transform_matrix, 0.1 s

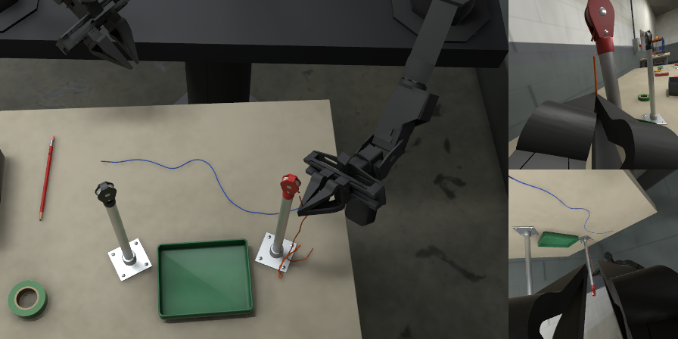R 327 -144 184, 56 68 -48, -79 61 -5, 14. L 616 143 207, 67 -74 11, -63 -63 -45, 0. Camera 1031 22 1178, -45 4 -89, 1 100 4
right matrix: -0.256 -0.789 0.559 0.327 -0.404 0.612 0.679 -0.144 -0.878 -0.052 -0.476 0.184; gripper: 0.014
left matrix: -0.396 -0.631 0.667 0.616 -0.231 -0.634 -0.738 0.143 0.888 -0.447 0.106 0.207; gripper: 0.000

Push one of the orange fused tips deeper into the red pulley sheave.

right matrix: -0.257 -0.789 0.558 0.327 -0.405 0.613 0.679 -0.143 -0.878 -0.052 -0.477 0.183
left matrix: -0.395 -0.632 0.667 0.616 -0.232 -0.633 -0.738 0.143 0.889 -0.446 0.104 0.207
